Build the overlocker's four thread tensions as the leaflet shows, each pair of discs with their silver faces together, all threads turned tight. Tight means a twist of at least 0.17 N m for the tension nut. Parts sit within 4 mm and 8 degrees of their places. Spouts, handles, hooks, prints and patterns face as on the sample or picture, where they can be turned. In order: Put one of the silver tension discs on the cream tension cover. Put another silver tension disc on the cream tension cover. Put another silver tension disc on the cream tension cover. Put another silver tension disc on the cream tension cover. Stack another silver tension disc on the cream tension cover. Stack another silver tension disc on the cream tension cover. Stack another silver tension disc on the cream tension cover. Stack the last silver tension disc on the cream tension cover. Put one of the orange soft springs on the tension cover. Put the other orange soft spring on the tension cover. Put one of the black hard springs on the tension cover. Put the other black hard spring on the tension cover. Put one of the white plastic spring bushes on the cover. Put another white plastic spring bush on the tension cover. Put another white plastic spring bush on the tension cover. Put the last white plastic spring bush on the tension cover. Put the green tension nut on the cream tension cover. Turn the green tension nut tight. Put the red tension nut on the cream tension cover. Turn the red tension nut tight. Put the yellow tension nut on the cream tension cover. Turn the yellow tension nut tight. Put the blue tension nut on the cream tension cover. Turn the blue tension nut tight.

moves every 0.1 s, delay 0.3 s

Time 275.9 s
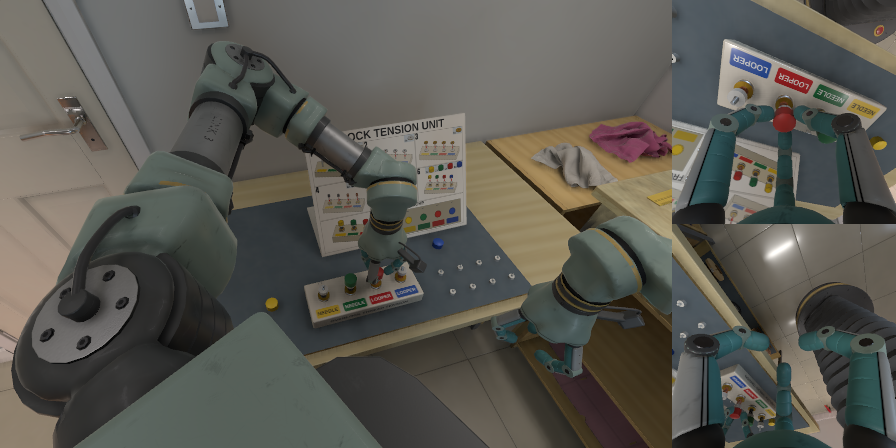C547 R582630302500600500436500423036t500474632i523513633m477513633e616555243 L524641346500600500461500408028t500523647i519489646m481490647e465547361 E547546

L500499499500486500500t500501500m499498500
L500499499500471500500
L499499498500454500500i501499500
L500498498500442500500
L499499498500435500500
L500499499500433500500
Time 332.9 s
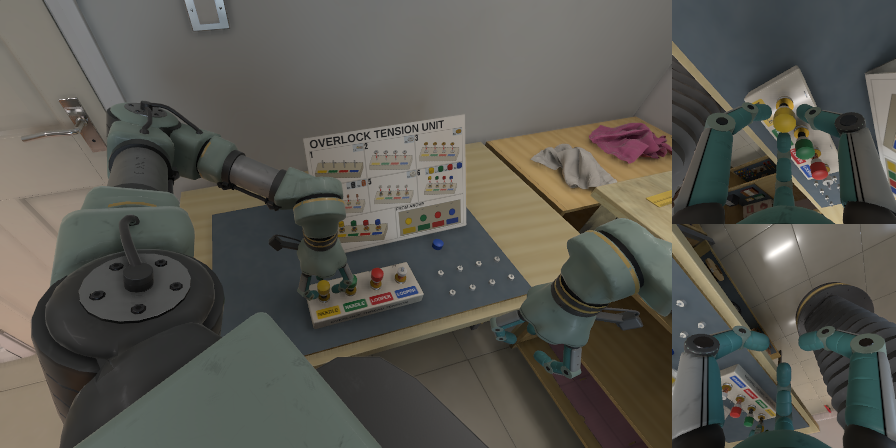C547 R582631302500600500436500423036t500474632i523513633m477513633e617556243 L495642338500600500452500588034t500525647i521487646m478487646e429563351 E547546

L500498498500442500500i496502500
L500498498500453500500t500495500i496502500m504502500
L500499498500471500500t500495500i496503500m504502500
L500499499500486500500t500499500i496503500m504502500
L500500499t500498499i499501499m500501500
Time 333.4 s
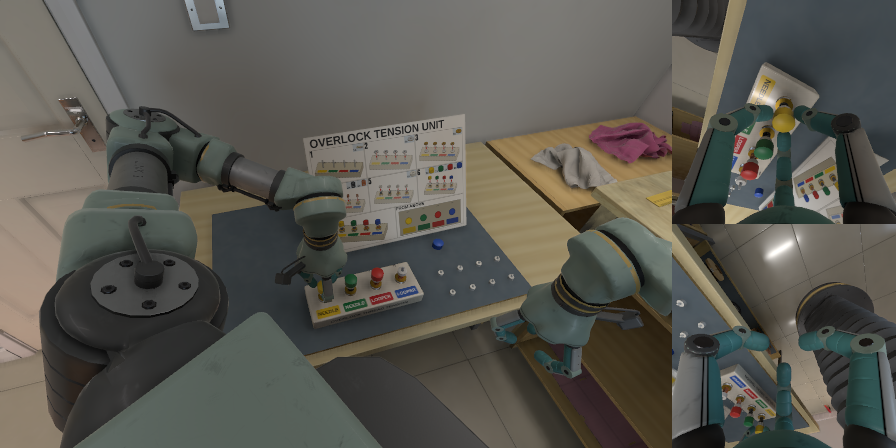C547 R582631302500600500436500423036t500474632i523513633m477513633e617555243 L495642338500600500402500521028t500521647i519489647m480489646e428565351 E547546

L500500499500502500500t500489495i487507493m511507494
L500500498500514500500t500480490i476513485m522513486e504497502
L500499498500528500500t500474485i470517478m529517479
L500498498500545500500t500476486
L501498498500557500500
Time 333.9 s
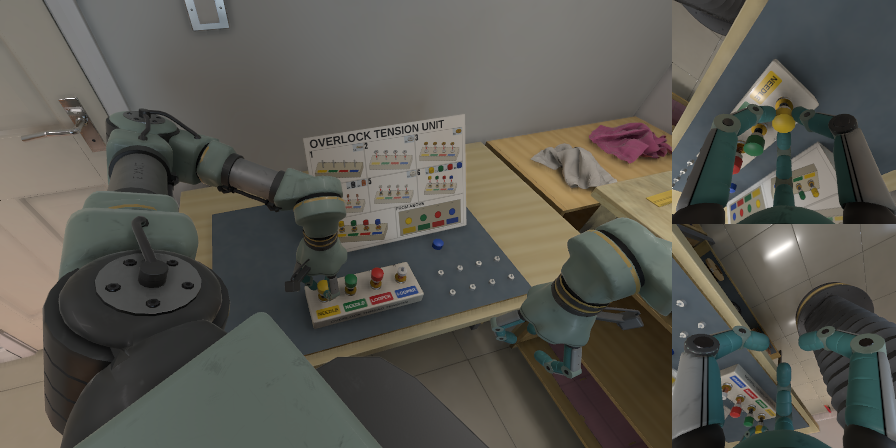C547 R582631302500600500436500423036t500474632i523513633m477513633e617555243 L495642338500600500400500507021t500518646i516491646m483491645e428566351 E547546

R500499498 L501498498500565500500
L501498498500567500500m529514481
L500498498500568500500
L500498498500567500500e503493503
L500498498500567500500
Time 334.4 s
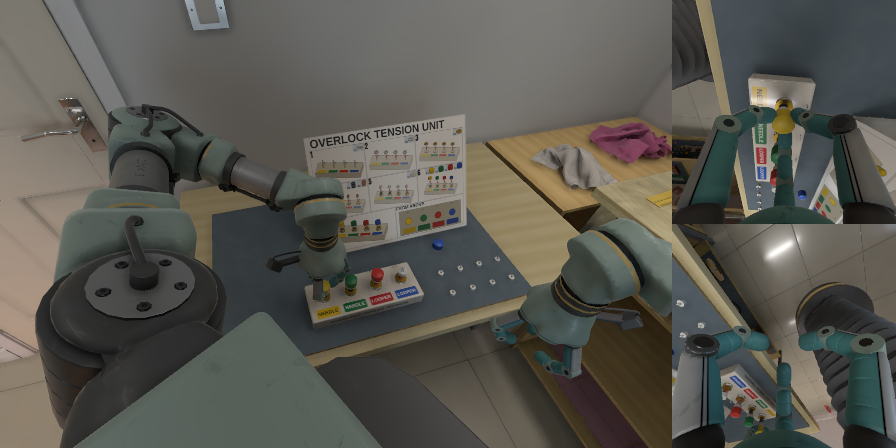C547 R582631302500600500436500423036t500474632i523513633m477513633e617556243 L495643338499600500438500578020t500517646i515491646m483492645e429564351 E547546

L500498497500567500500
L500498497500567500500
L499498497500568500500
L499498498500568500500
L499498498500567500500e503493502
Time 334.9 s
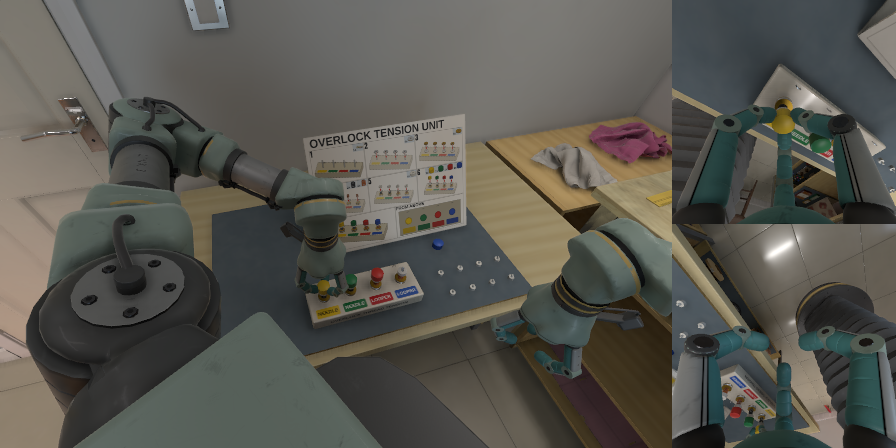C547 R582631302500600500436500423036t500474632i523513633m477513633e617556243 L495643338500600500525500597019t500517646i516491646m484491645e430562352 E547546

L499498498500567500500
L499498498500567500500
L499498498500567500500
L499498498500567500500
L499498498500567500500
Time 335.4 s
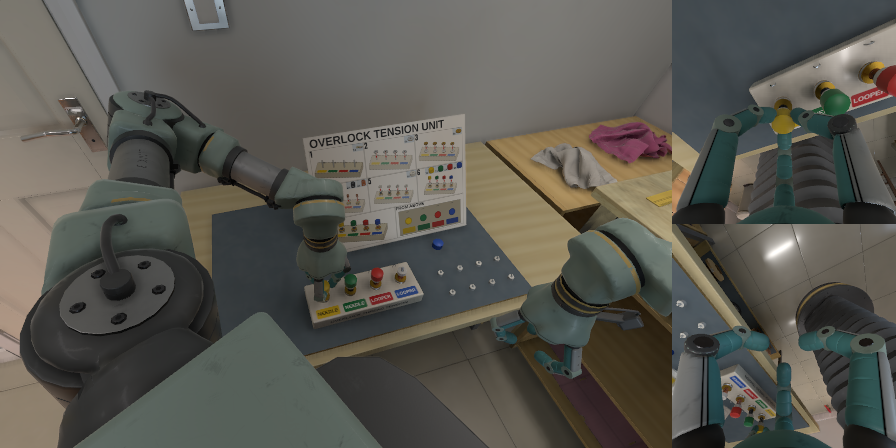C547 R582631302500600500436500423036t500474632i523513633m477513633e616555243 L495643338500600501596499528019t500517646i516491646m484491645e430560352 E547546

L499498499500567501500m529513481e505491504
L499498499500567501500
L499498499500567500500
L499498499500567500500
L499498499500566500500
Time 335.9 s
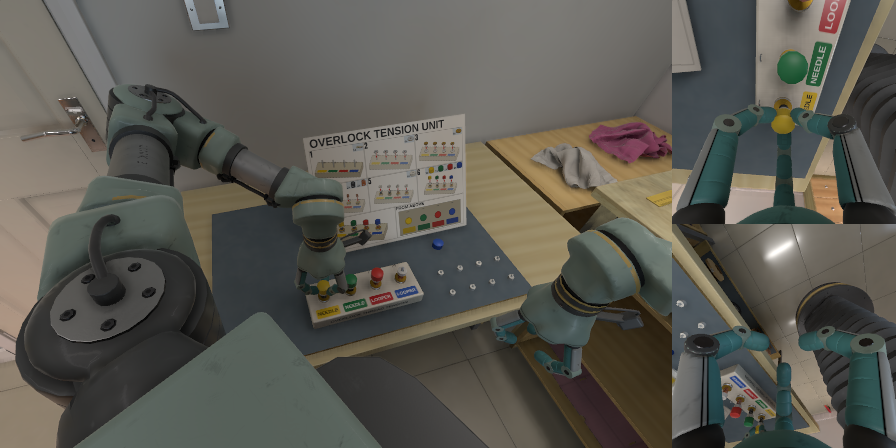C547 R582631302500600500436500423036t500474632i523513633m477513633e616555243 L495642338500600500567500426019t500517646i516491646m484491645e432556353 E547546

L500498499500558500500
L500497499500547500500t500482491i477513486m522511487
L500497499501530500500t500494497i492505496m508504496
Lt500501500i501500500m499500500
L500497499t500502500i501499500m498499500
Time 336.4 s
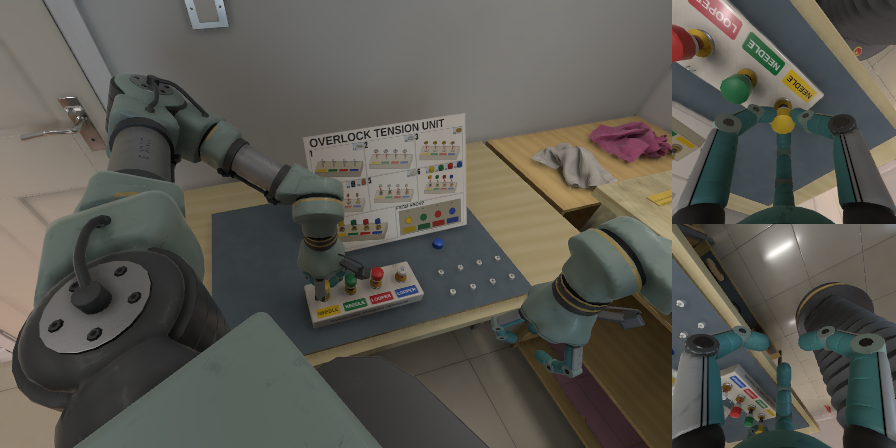C547 R582630302500600500436500423036t500474632i523513633m477513633e617555243 L495642338500600499487499401019t500517646i516491646m484491645e432555354 E547546

Lt500503500i502499500m498498500
Lt500503500i503498500m498498500
hold
Lt500503500m499500500
Li501499500m499500500
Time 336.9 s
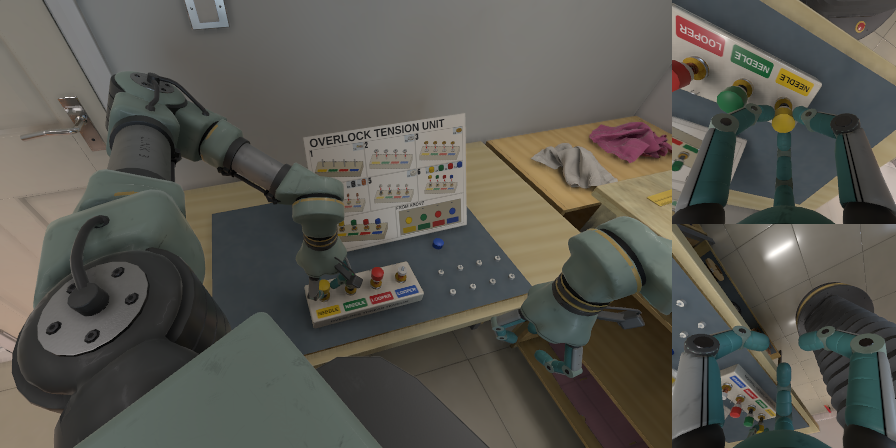C547 R582630302500600500436500423036t500474632i523513633m477513633e617555243 L495642338500600500468500405026t500521646i519490646m481489646e433554354 E547546

Lt500502500i501499500m498499501
Lt500502500
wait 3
L500499499500486500500
L500499499500471500500e501499501
L500498499500453500500
L500498499500443500500
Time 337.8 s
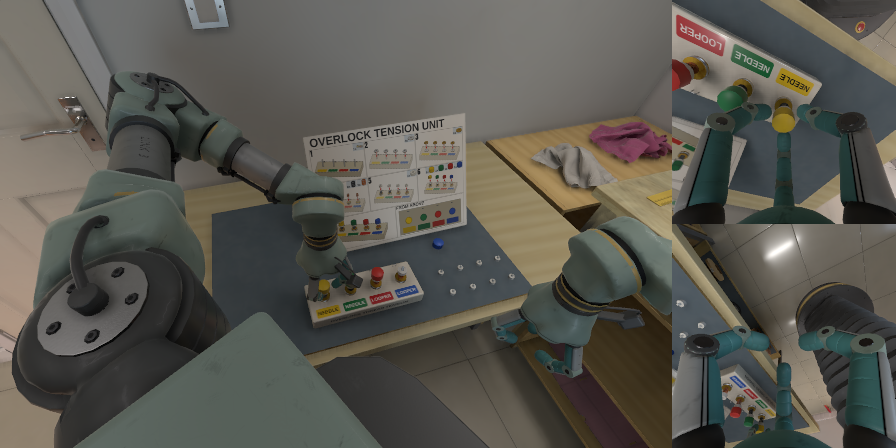C547 R582630302500600500436500423036t500474632i523513633m477513633e617555243 L495642338500600500468500405034t500525646i522488646m478488647e433554354 E547546

L500499498500436500500
L500499498500434500500
L500498498500433500500
L500498499500433500500
L500498499501433500500e499503500
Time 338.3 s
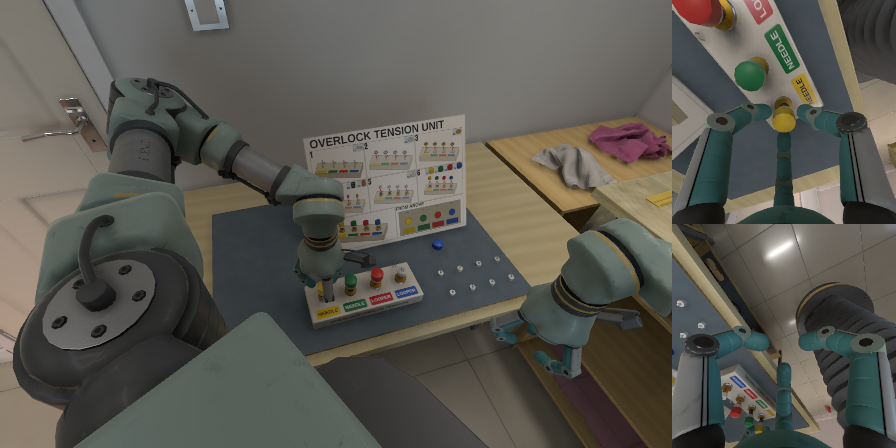C547 R582631302500600500436500423036t500474632i523513633m477513633e617556243 L495643338500600500544500410034t500525646i522488646m478488647e432557353 E547546

L500498499501432500500
L500498498500432500500
L500499498500433500500
L499499499500433500500
L499499499500433500500
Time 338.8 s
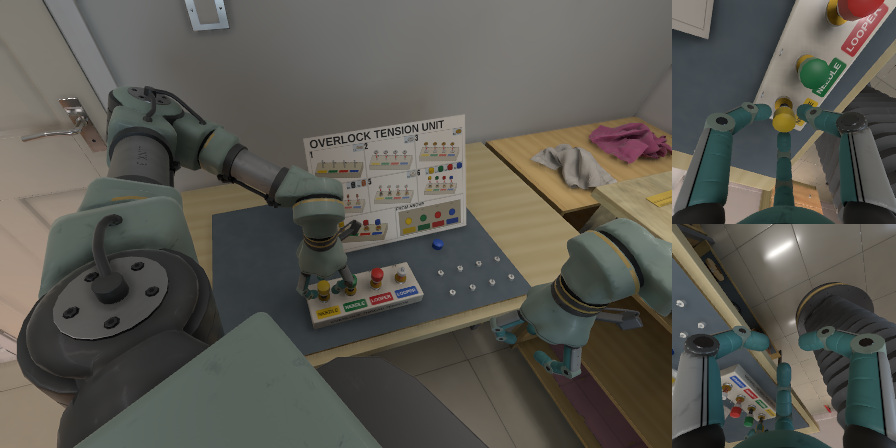C547 R582631302500600500436500423036t500474632i523513633m477513633e617556243 L495642338500600500600500491034t500525646i522488646m478488647e430559353 E547546

L500498499500433500500
L501498499500433500500e502504500
L501498499500433501500
L500499498500433500500
L500499498500433500500
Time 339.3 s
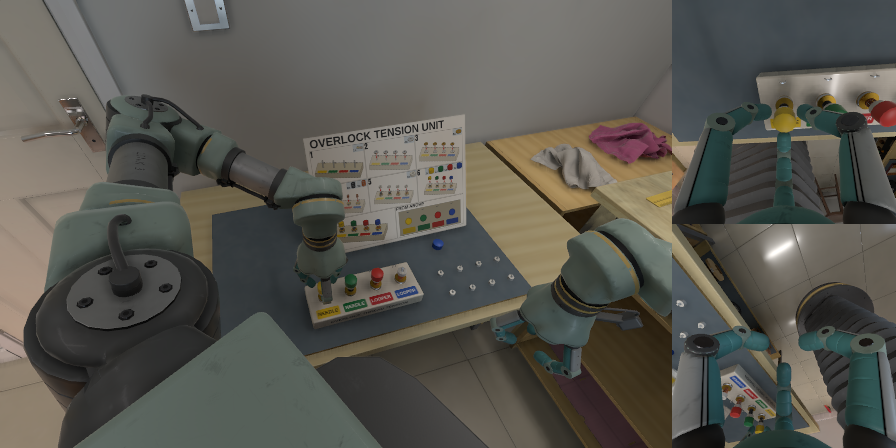C547 R582631302500600500436500423036t500474632i523513633m477513633e617556243 L495643338500600500567500574034t500525646i522488646m478488647e429561352 E547546

L499499498501432500500
L500498499500432501500e502503501
L500498499500433500500
L501498499500433500500
L500498498500434500500t500497500i497502500m504502500
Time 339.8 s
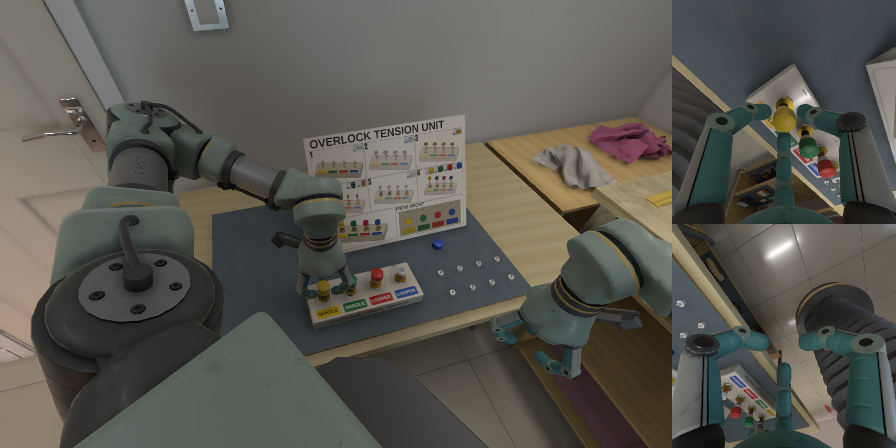C547 R582631302500600500436500423036t500474632i523513633m477513633e617556243 L495643338500600500471500596034t500525646i522488646m478488647e429564351 E547546

L500499498500442500500t500496500i496502500
L500499499500453500500t500496500i496502500m504503500
L500499499500471500500t500496500i496502500m504503500
L500499499500486500500t500496500i496502500m505503500
Lt500501500i498501500m500500499
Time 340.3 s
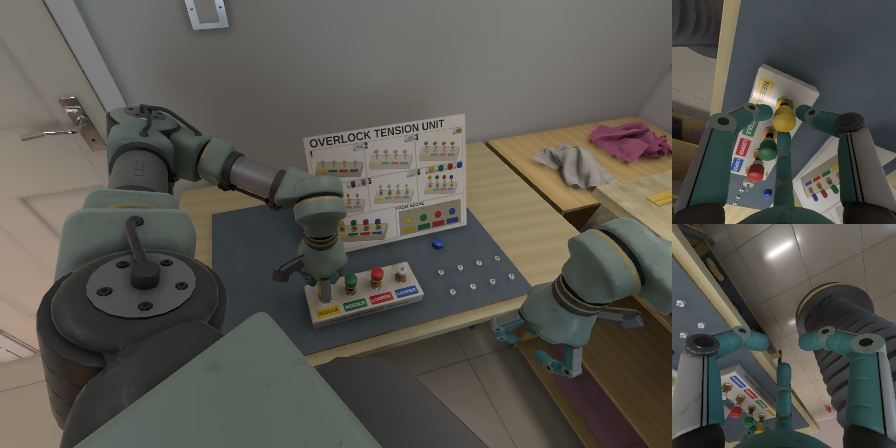C547 R582631302500600500436500423036t500474632i523513633m477513633e617555243 L495642338500600500404500527029t500523646i520489647m481489647e428565351 E547546

L499500499500502500500t500492496i489506494m512507493
L499500499500514500500t500482491i478513486m523514485
L499500499500528500500t500481491i477513485m524514485
L500499498501545500500t500484492i479512487m521513487e504495503
L500498498501556500500t500485493m521514487
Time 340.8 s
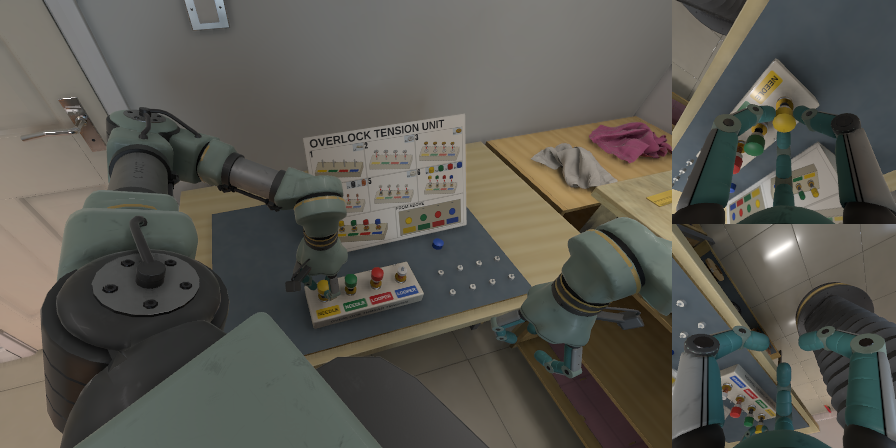C547 R582631302500600500436500423036t500474632i523513633m477513633e617555243 L495642338500600499400500502023t500520646i517491647m483490646e428566351 E547546

L500499498500563500500
L500499499500566500500t500483491i477512485m524515484
L500499499500567500500t500480489i474514482m527517481
L500499499500567500500t500478488i472515480m529518479
L500499498500566500500
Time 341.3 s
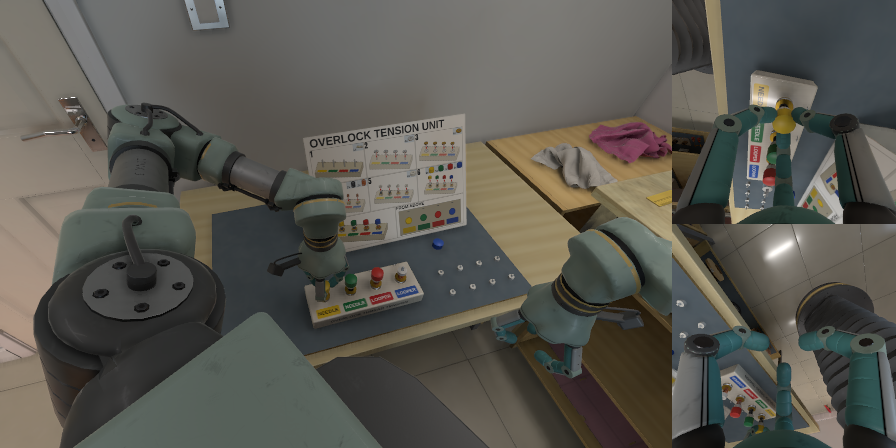C547 R582631302500600500436500423036t500474632i523513633m477513633e617555243 L495643338500600500429500570020t500518645i515492646m484490646e429564351 E547546

L500499498500566500500e504493503
L500499498500566500500
L500499498500567500500
L500500498500567500500
L500500498500566500500
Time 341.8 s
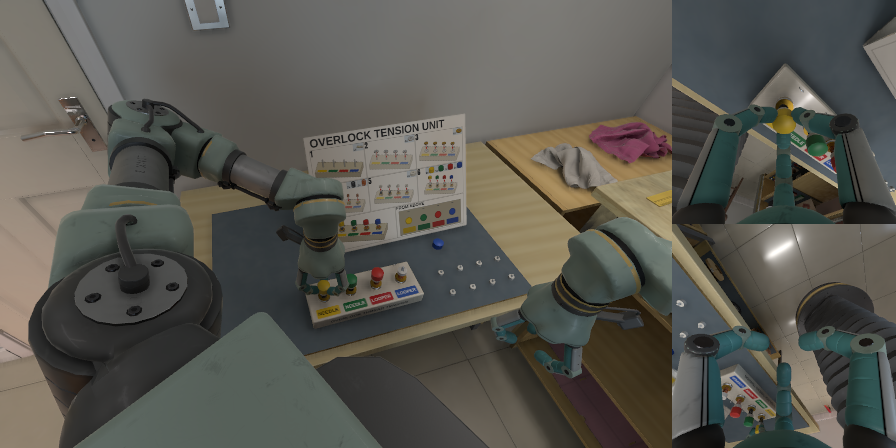C547 R582631302500600500436500423036t500474632i523513633m477513633e617555243 L495643338500600500523500597019t500518645i515492645m485491646e430561352 E547546

L500500498500566500500
L500500498500566500500i471513480e505493503
L500500498500567500500
L500500498500567500500
L499500498500566500500
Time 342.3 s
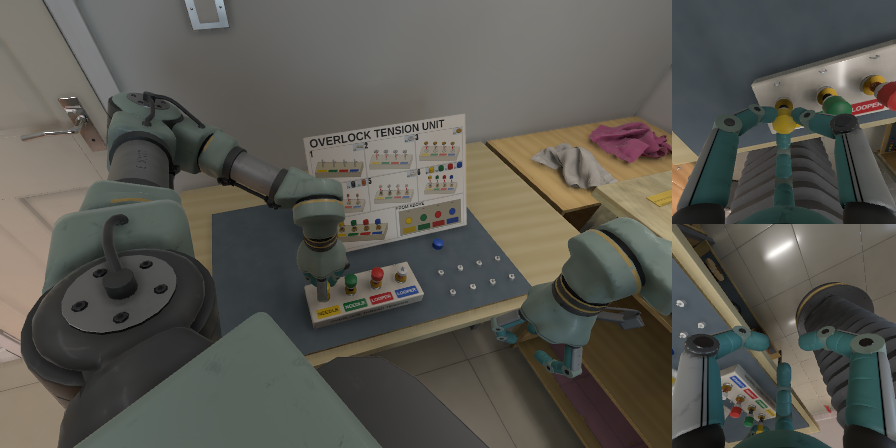C547 R582631302500600500436500423036t500474632i523513633m477513633e617555243 L495643338500600500591500542019t500518645i516492645m485490646e430560352 E547546

L499501498500566500500
L499501498500566500500
L499501498500567500500
L499501498500567500500e508494503
L499501498501565500500i474519480m531514479
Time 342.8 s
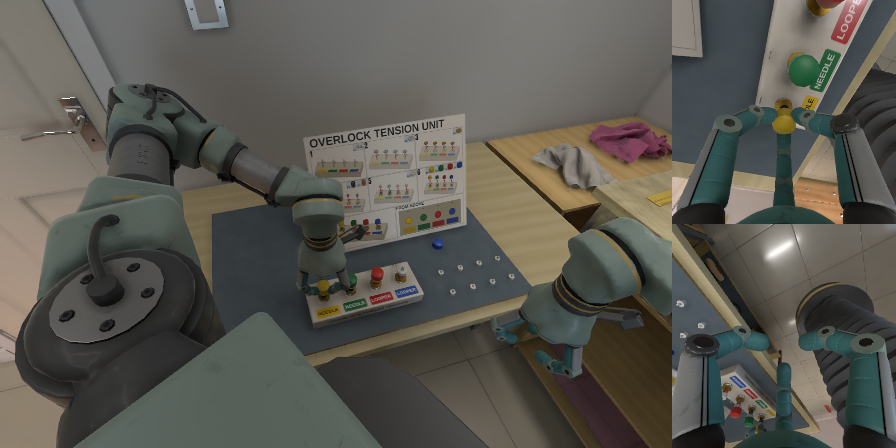C547 R582631302500600500436500423036t500474632i523513633m477513633e617555243 L495643338501600500583499445019t500518645i515491645m484491646e431557353 E547546

L498501498501557500500i477520481m532511479
L498501498500547500500
L498501498500530500500t500478488i479522482m534508480
hold
Li480524482m535506479
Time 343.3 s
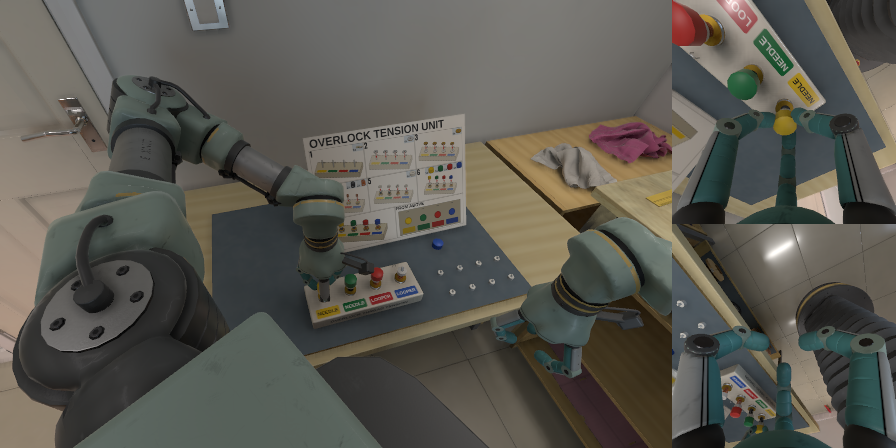C547 R582631302500600500436500423036t500474632i523513633m477513633e616555243 L495643338501600500493500400019t500518645i511488645m481496645e433555354 E547546

hold
Lt499479488i481525482m536505479
L498500499500499500500t499484491i482517486m529507484
L498498499500495500500t500494498i494507497m510502497
L498496499500490500500t500501500i501500500m499500500
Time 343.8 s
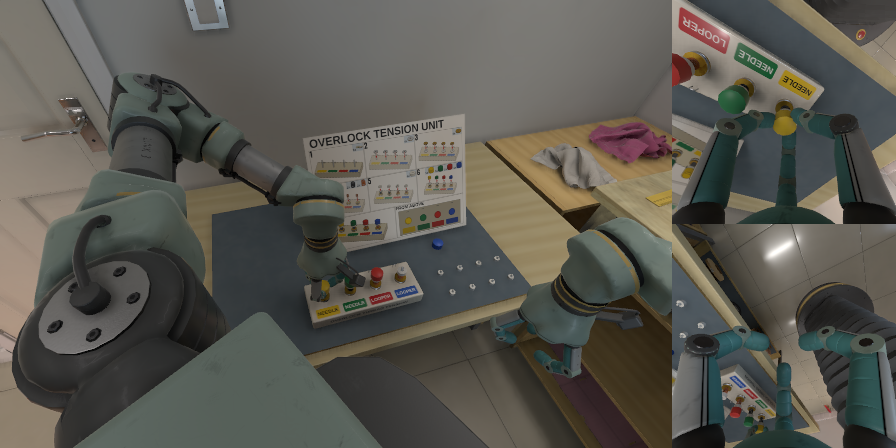C547 R582631303500600500436500423036t500474632i523513633m477513633e616555243 L495643338501600500475500403019t500517645i510487645m481497645e433554354 E547546

L498496499500491500500t500502500i502499500m499499500
Lt500503499i502499499m498499499
Lt500503499i502499499m497498499
Lt500506500i507499500m497495500
Lt500505501i509500501m498494501
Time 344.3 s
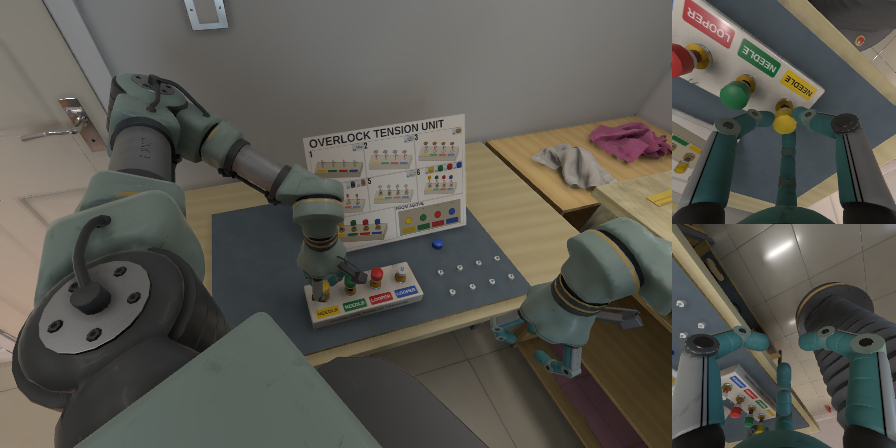C547 R582631302500600500436500423036t500474632i523513633m477513633e616555243 L495643338500600499483500401025t500520646i513486646m479495646e432555354 E547546

Li508501501m499494501
Lt500501501i504501501
Lm500497501
L500499499
hold
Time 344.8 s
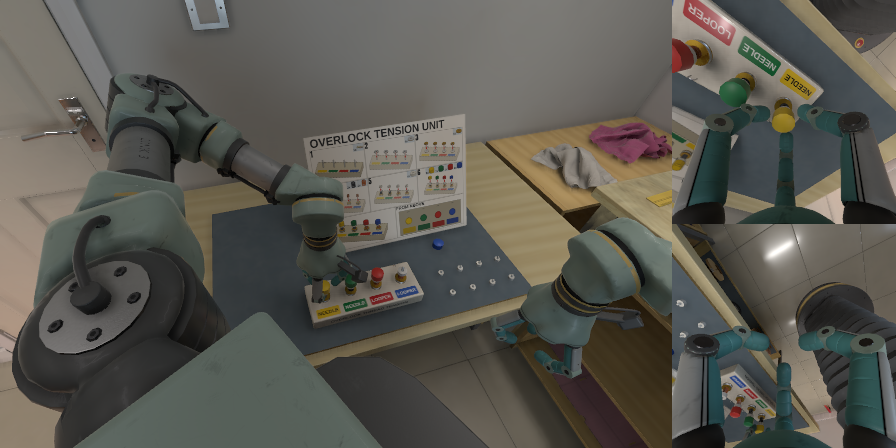C547 R582631302500600500436500423036t500474632i523513633m477513633e617555243 L495642338501600499484500401036t500526646i522485646m477489646e432555354 E547546

hold
L500492499
L501484500
L507473507i500501500
L515468516
L526472530500499501500e521483508
L535482541
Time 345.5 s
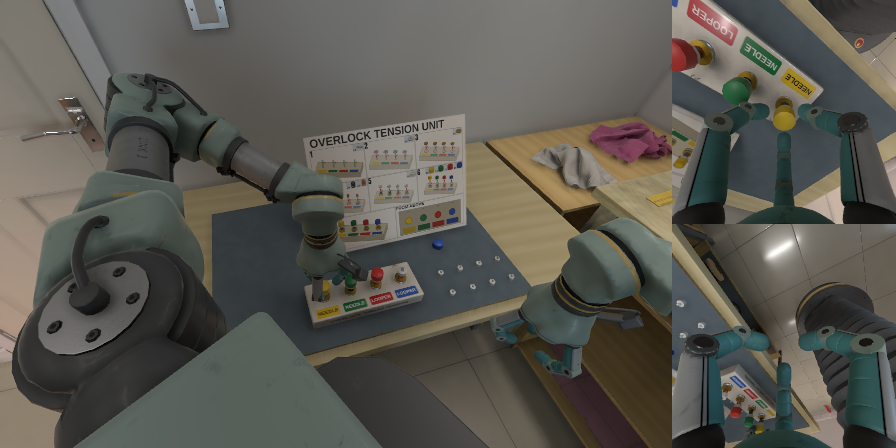C547 R582631302500600500436500423036t500474632i523513633m477513633e617555243 L495639338501600500484500401038t500527646i523486647m476486647e431553353 E547546

L539491546
L537496544
L528498533
L519498522501499499500
L509498510
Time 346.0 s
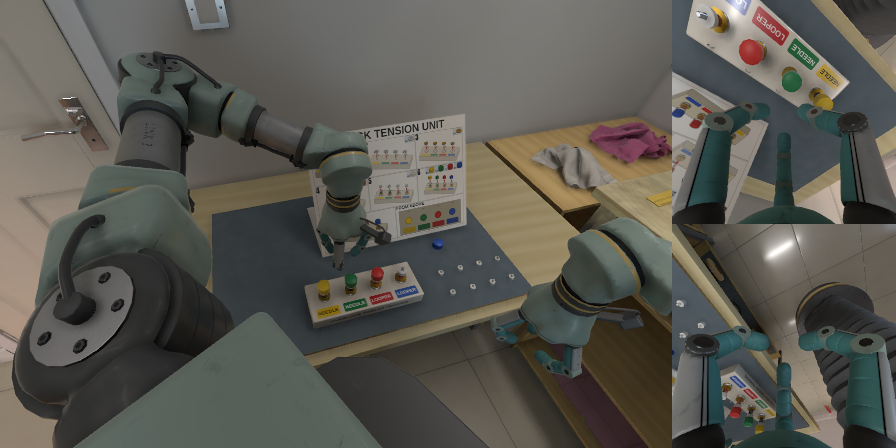C547 R582631302500600500436500423036t500474632i523513633m477513633e617555243 L506631352500600499485499401038t500527646i523487647m476486647e440548357 E547546

hold
hold
hold
hold
B501498504
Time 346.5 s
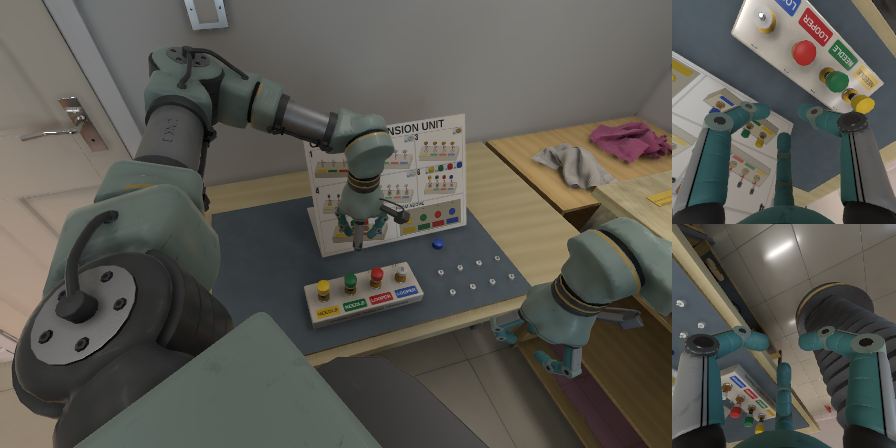C547 R582631302500600500436500423036t500474632i523513633m477513633e616555243 L514631362500600499486499401038t500527646i523487647m476486647e448547358 E547546

B503496513
B506493523
B508490532
B510487540
B512485548
B514482556
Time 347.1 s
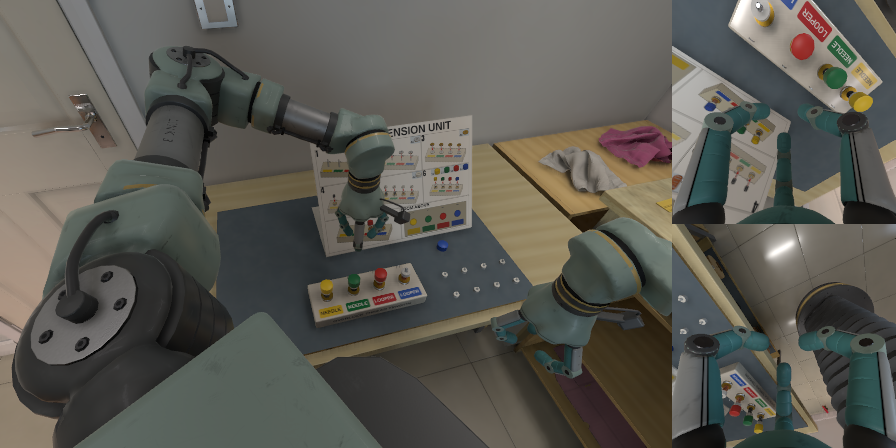C547 R582631302500600500436500423036t500474632i523513633m477513633e617555243 L515631362500600500486500401038t500527646i523487647m476486647e449547359 E547546

B515480563
B517479569
B519477574
B520476578
B520475581
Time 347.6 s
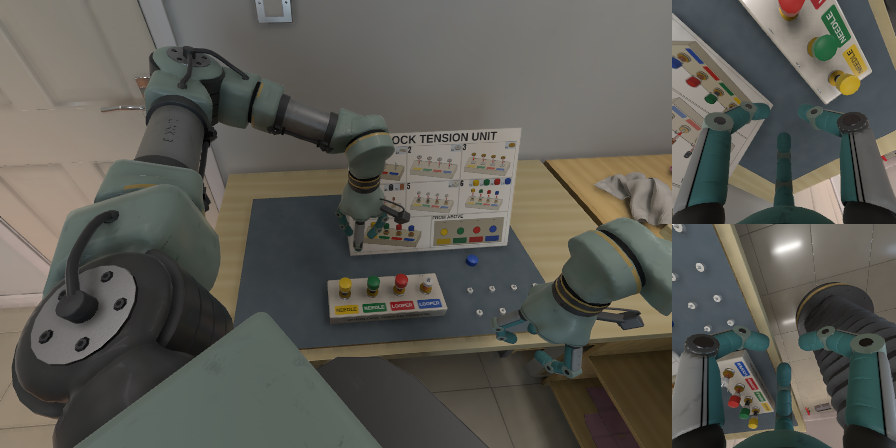C547 R582631302500600500436500423036t500474632i523513633m477513633e617555246 L514631362500600500486500401038t500527646i523487647m476486647e446547357 E547546

B521475583
B522474584
B522474584
B521474583
B520475581
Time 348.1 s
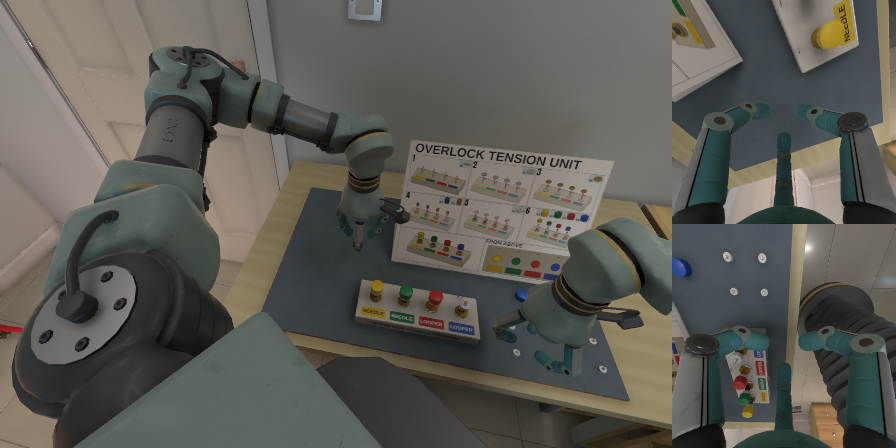C547 R582631302500600500436500424036t500474632i523513633m477513633e616555243 L514631362500600500486500401038t500527646i523487647m476486647e448547359 E547546

B520476578
B519478574
B517479568
B515481562
B514483555
